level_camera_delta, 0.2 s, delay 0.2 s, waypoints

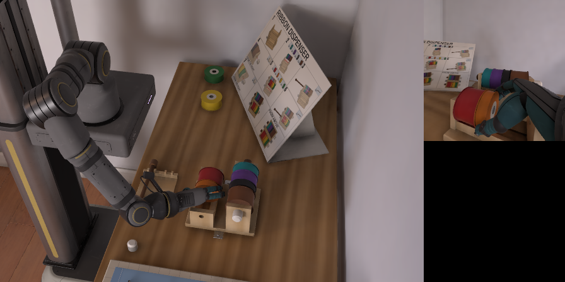R -14 982 809, 37 63 69, 92 -34 -18, 62, tips 13 2 105, 18 76 106, 3 77 105. Base. Camera 1024, 0 70 71, 100 0 0

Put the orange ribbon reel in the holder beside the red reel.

R500500500500500500503t500498500i500501500m500501500 B500501500
